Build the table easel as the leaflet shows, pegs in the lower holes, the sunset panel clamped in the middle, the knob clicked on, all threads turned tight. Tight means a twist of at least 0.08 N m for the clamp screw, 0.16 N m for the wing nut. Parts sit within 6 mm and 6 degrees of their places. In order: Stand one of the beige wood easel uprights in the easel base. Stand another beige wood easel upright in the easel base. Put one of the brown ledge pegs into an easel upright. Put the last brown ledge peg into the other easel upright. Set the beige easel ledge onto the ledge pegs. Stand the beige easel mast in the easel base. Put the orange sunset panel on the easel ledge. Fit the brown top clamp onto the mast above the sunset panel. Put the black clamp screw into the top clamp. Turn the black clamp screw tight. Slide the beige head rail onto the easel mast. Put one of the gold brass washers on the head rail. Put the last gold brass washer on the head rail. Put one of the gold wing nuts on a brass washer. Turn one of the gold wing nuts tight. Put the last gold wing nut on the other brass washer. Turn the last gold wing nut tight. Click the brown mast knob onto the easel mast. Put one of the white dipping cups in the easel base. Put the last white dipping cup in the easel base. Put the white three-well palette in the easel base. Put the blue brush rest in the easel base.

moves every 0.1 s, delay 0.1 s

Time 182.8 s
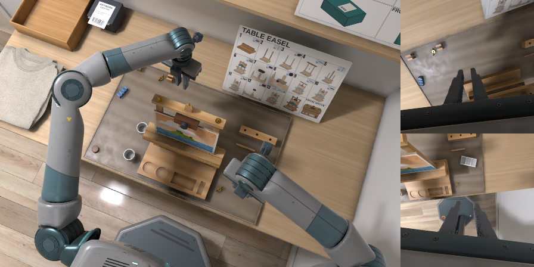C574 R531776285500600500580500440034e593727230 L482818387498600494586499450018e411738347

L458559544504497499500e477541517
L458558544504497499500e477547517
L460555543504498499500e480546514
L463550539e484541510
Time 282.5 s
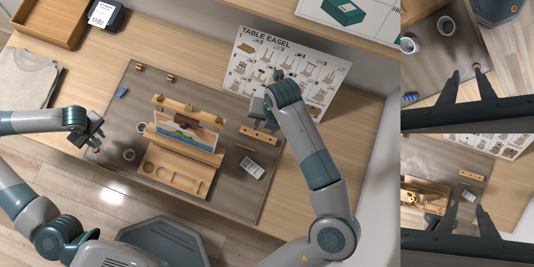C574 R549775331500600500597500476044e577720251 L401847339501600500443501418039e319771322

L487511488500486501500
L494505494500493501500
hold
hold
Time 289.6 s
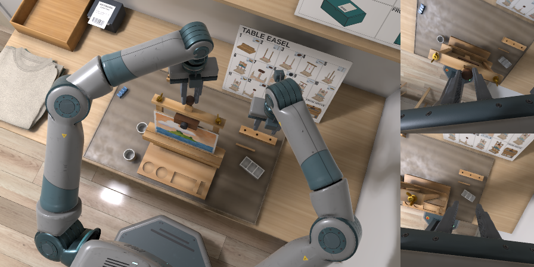C574 R550775331500600500597500476044e577720251 L492768351492598481598511514027e420714330

L498506497
L498506497
hold
L499503498
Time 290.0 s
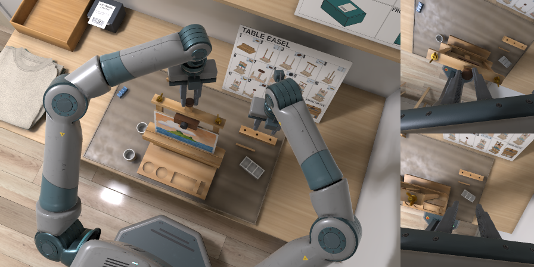C574 R550775331500600500597500476044e577720251 L492770350493598480598510514027e418714331

hold
hold
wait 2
L498500499
L498501498
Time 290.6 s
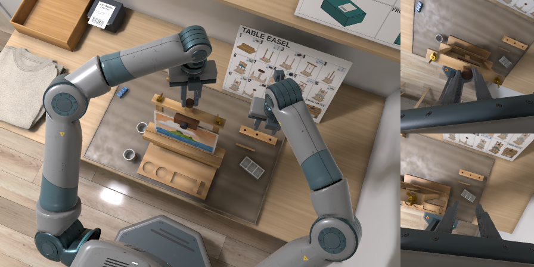C574 R550775331500600500597500476044e577720251 L492771350493598480598510514027e418714331

L498503498
L499505498
L499506498e502501500
L498508497e502501500
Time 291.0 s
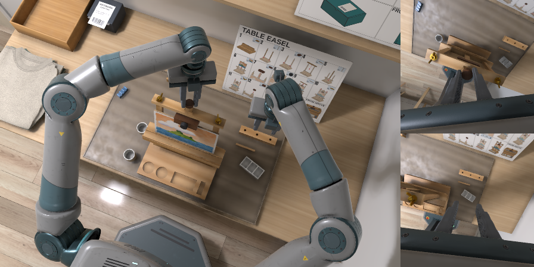C574 R550775331500600500597500476044e577720251 L492771349493598480599510514027e418715331

L498509497e502502501
L498509497500500501500e502504503
hold
hold
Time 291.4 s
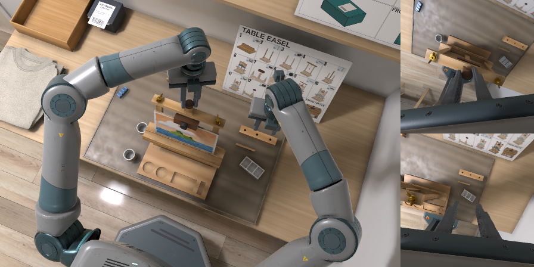C574 R550775331500600500597500476044e577720251 L491772349493598480598510514027e417714331

L499507499
L499505499
L499503499
L499502499
hold
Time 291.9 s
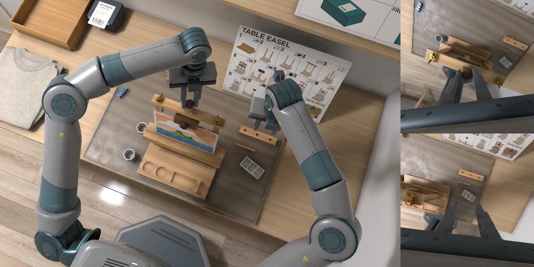C574 R550776331500600500597500476044e577720251 L492772349492598480598510514027e418714331

hold
hold
L499499499
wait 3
L499499499500500500519
hold
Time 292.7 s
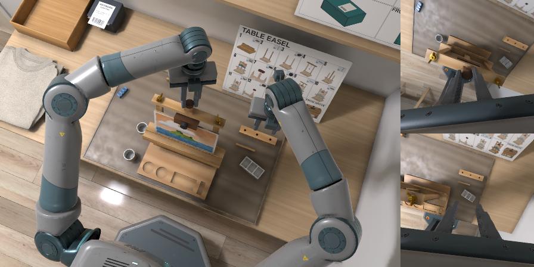C574 R550775331500600500597500476044e577720251 L492772349492598480598511514032e418714331

hold
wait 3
L499496499
L498492500
L494481501501502499500
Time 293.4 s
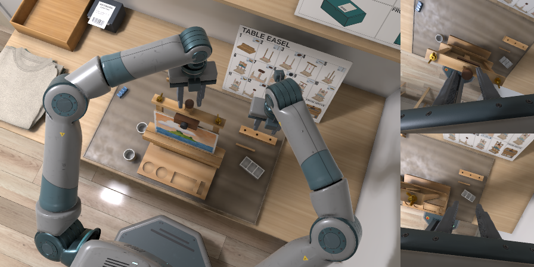C574 R550775331500600500597500476044e577720251 L492771350492598480598511514046e418714331

L488472501501506498500
L474467499502514496500
L460470495503521495500e461489497
L448487489504528493500e442493502
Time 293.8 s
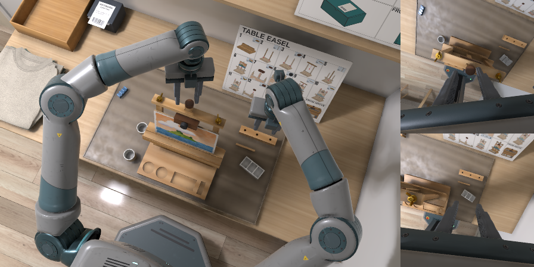C574 R550775331500600500597500476044e577720251 L489764350493598481599509508046e416712330

L444508484504531493522e432501506
L447533481504531494500e431513511
L453551480503529495500e438522515
L460563480502526496500e446528517
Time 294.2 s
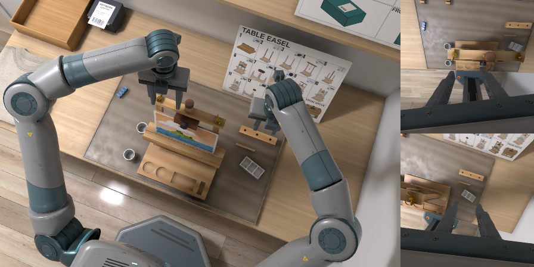C574 R549775331500600500597500476044e577720251 L473764346495599488597502477068e395711330

L464569480502523496500e453532518
L467572481502522497500e459534517
L467573482502521497500e464536516
L467573482502521498500e467538516
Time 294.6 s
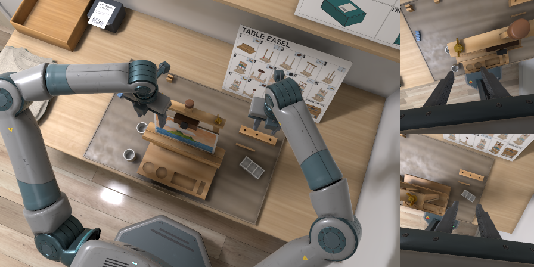C574 R549775331500600500597500476044e577720251 L460786340497600492587499451068e378720335

L467574483501521498500e469539515
L467574484502521498500
L467573485502521498500
L465572485502521498500
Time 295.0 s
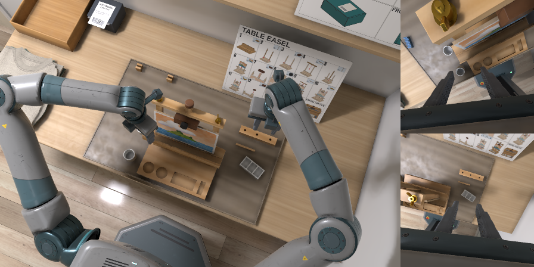C574 R549775331500600500597500476044e577720251 L450810335498600495574498432068e367732340

L465571486502521498500e471543508
L465568487502521498500e472541505
L468562488502520498500
L474548490502516499500
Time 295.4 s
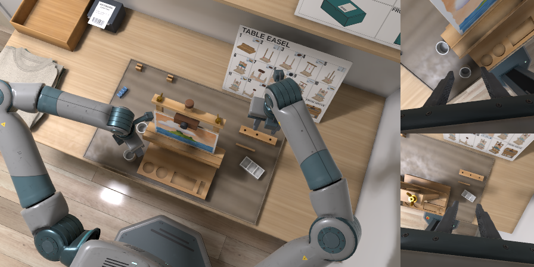C574 R549775331500600500597500476044e577720251 L439833331499600498556499417068e358745343

L481534493502511499500
L489519495501506500500
L495509497501503500500
hold
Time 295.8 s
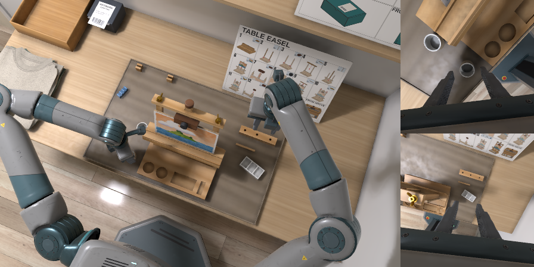C574 R549775331500600500597500476044e577720251 L432847329500600500543500410068e352754343

hold
hold
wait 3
L501499500
hold
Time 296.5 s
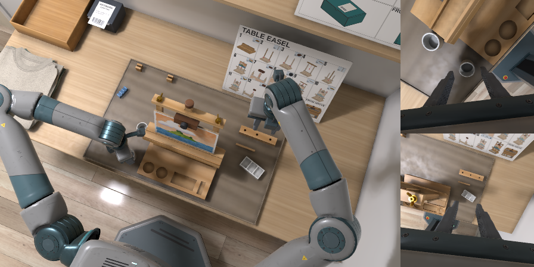C574 R549775331500600500597500476044e577720251 L431848328500600500542500409068e352755343

L501499499
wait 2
L500503499
L500507499
L500515499
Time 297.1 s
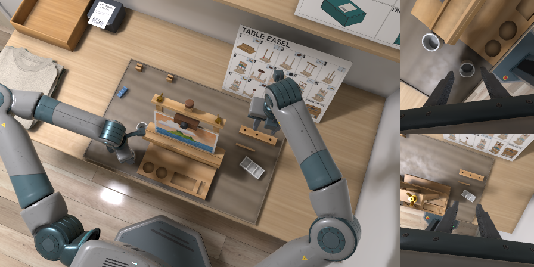C574 R549775331500600500597500476044e577720251 L432848328500600500542500409068e352755343

L500520499
L500522498
L501520499
L500515499
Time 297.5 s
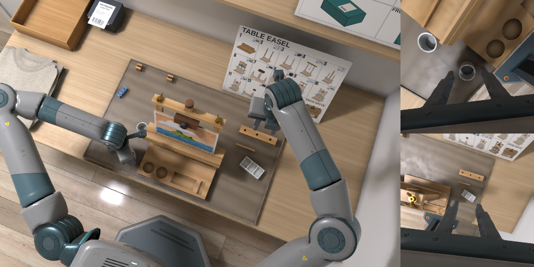C574 R549775331500600500597500476044e577720251 L432853329500600500542500409068e353758345

L500510499
hold
hold
hold
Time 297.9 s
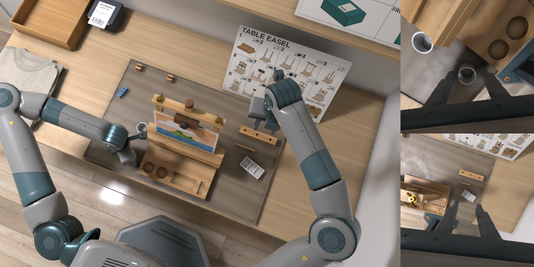C574 R549775331500600500597500476044e577720251 L432858329500600500542500409068e354761346

L500500499500500500460
L500499499500500500460
L500499499500500500460
L500499499500500500460
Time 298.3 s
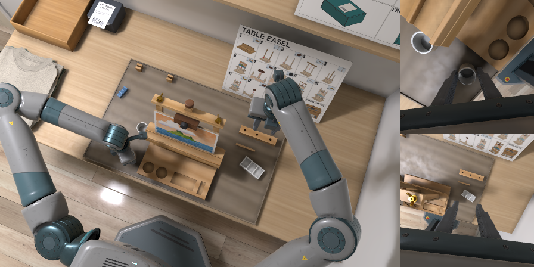C574 R549775331500600500597500476044e577720251 L432858329500600500542500409043e354761346

L500499499500500500490
L500499499500500500490
L500499499500500500490
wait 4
L500495498
L501489498500501500500e502492499
L505478497500504500500e505484498
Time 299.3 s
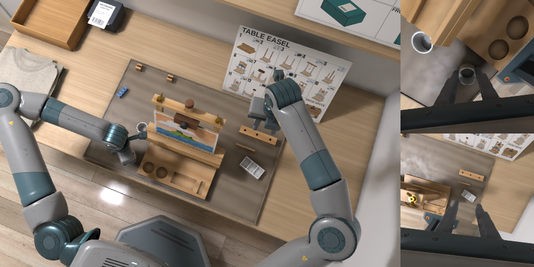C574 R549775331500600500597500476044e577720251 L432857328500600500542500409042e354761346

L511468494500507500500
L523466487500511500500
L534470480500514500500
L542483473500515500500
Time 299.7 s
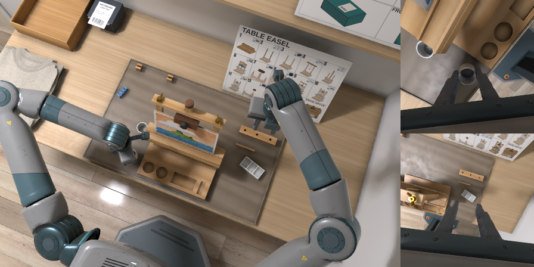C574 R549775331500600500597500476044e577720251 L436848326500600500534500406042e356755345

L543496470500515500500e563487515
L535504473500513500500
L524506479500510500500
L513504487
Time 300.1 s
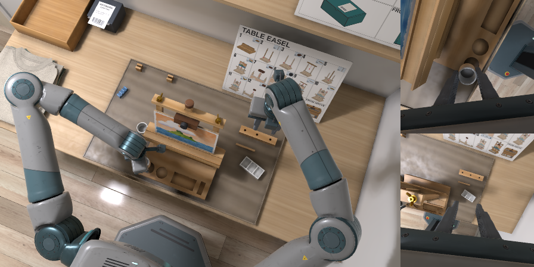C574 R550776331500600500597500476044e577720251 L449847318499600500519501402042e375750350

hold
hold
hold
hold
L500502500500509500500
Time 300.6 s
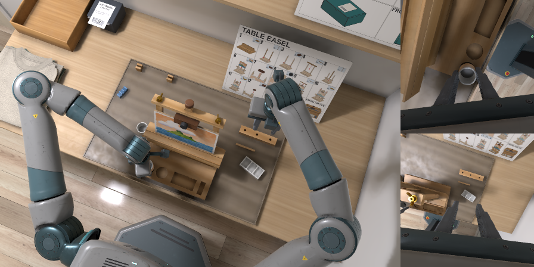C574 R549775331500600500597500476044e577720251 L451848316500600500515500401042e380750351

L500504499500517500500
L500506499500523500500
L500507499500524500500
L500507499501518500500
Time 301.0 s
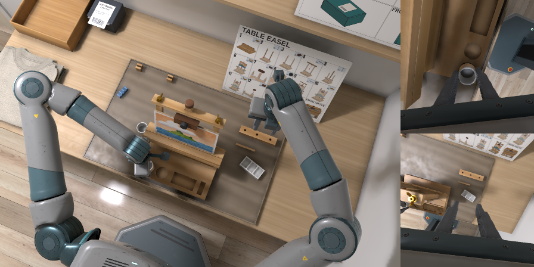C574 R549775331500600500597500476044e577720251 L451849316500600500502500400042e380751351

L499507499
L499506499
L499506499500498500500
L500504499500491500500
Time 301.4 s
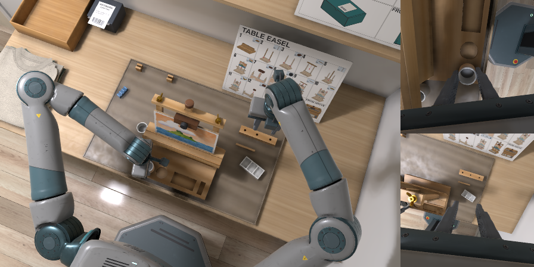C574 R549775331500600500597500476044e577720251 L451851316500600501486501401042e381753352

L500503499500484499500e501501500
L500501499500479499500
L500501499500477500500
L500500499500483500500
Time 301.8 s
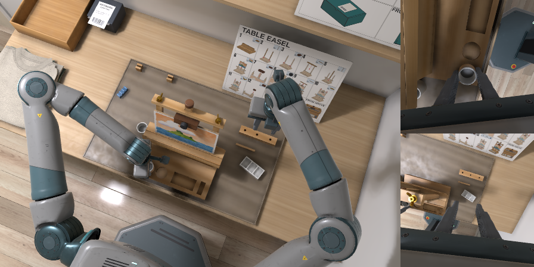C574 R549775331500600500597500476044e577720251 L451853316500600501500501400042e381754352

L500500499500490500500
hold
hold
hold
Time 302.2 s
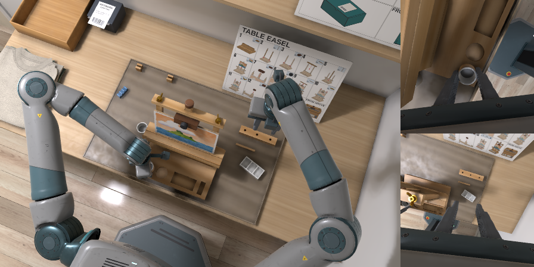C574 R549775331500600500597500476044e577720251 L451853316500600500514500401042e381754352

hold
L500500500500500500519
hold
L500500499
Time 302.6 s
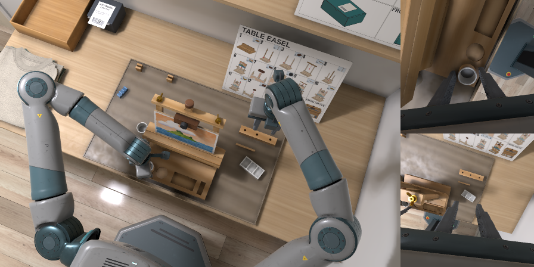C574 R549775331500600500597500476044e577720251 L451853316500600500515500401061e381754352

hold
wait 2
L500495499
L499489499
L498478501
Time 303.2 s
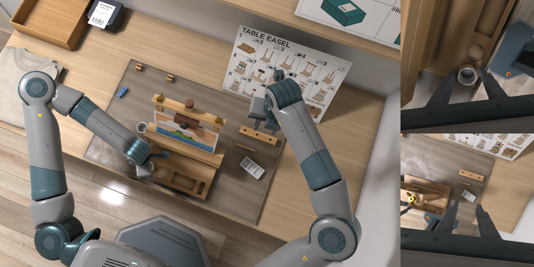C574 R549775331500600500597500476044e577720251 L451853316500600500515500401061e381754352

L494468502
L487457507500500499500
L478450512500501498500
L466446516500502496500e430483472
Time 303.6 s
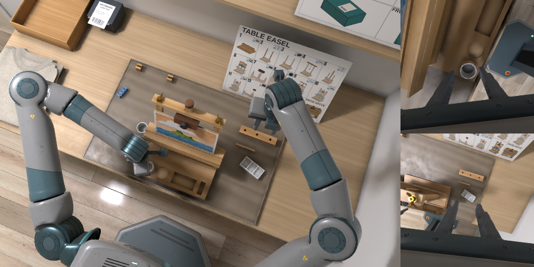C574 R549775331500600500597500476044e577720251 L449844317500600500515500401061e376749350

L456446517500503495500
L447454516499504494500
L443467513499505493506
L449490514499507491500
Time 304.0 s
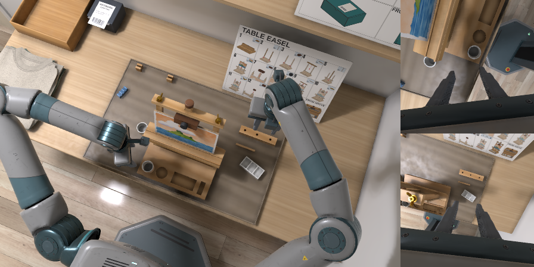C574 R549775331500600500597500476044e577720251 L437828323506600500512499401061e352745340

L460513518500509490500
L482532527501509491500
L502543536501509492500e486531497
L522545545501508493500e512518514
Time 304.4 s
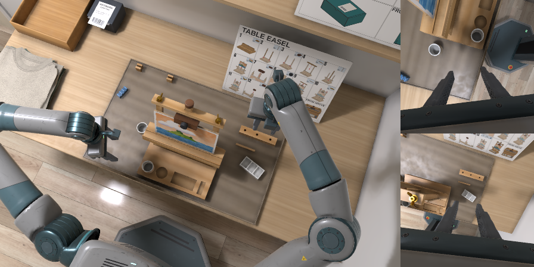C574 R549775331500600500597500476044e577720251 L423828328517599498503498400067e328759328

L533542551501507494500e527510524
L538535553502506495500e536507529
L538528551502505496500e538504529
L532520541502504497500
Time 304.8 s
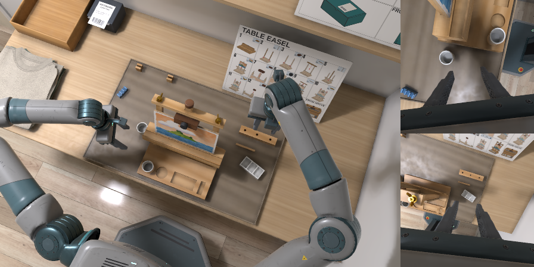C574 R549775331500600500597500476044e577720251 L431842344523597496495498400067e333764333

L524513529
L515506517
L508502508502500499500
hold
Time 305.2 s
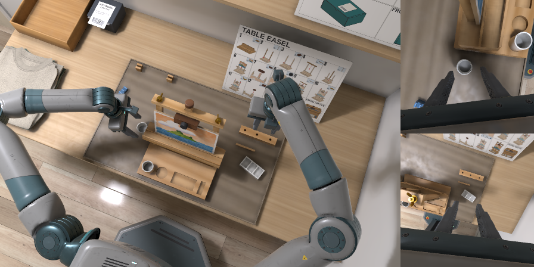C574 R549775331500600500597500476044e577720251 L439848355525597496491499400067e341765339

hold
hold
L502502499
L503507498
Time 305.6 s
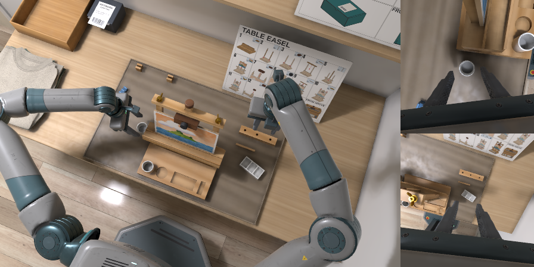C574 R549775331500600500597500476044e577720251 L440848356526597498491500400067e342765340

L505514498
L506519498
L506521498
L505520498
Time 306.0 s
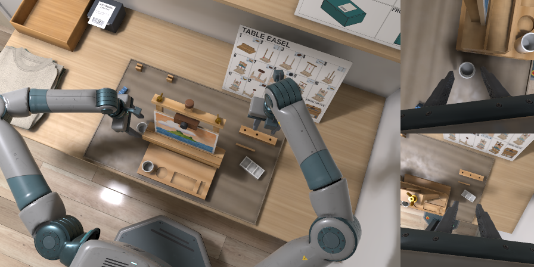C574 R549775331500600500597500476044e577720251 L441852356526597498491500400067e343767341

L504514499
L503509498
L502504499
hold
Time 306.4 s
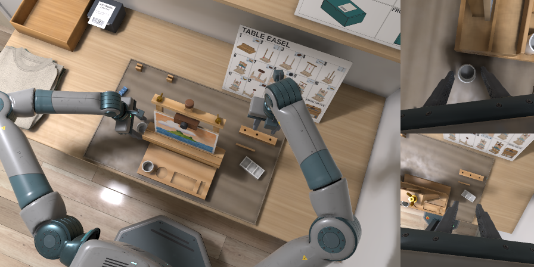C574 R549775331500600500597500476044e577720251 L443857356526597498491500400067e345769342

hold
L500499499500501500460
L500499499500501500460
L500499499500500500460
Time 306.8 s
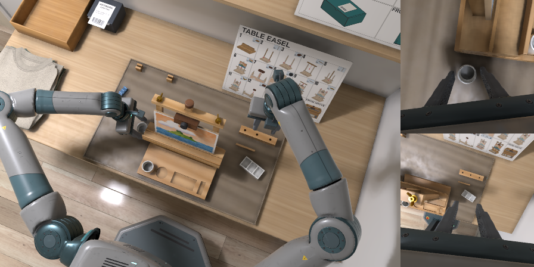C574 R549775331500600500597500476044e577720251 L443858356526597498491500400049e345769343

L500499499500500500490
L500499499500500500490
L500499499500500500490
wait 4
L500495498
L497489498e499493498
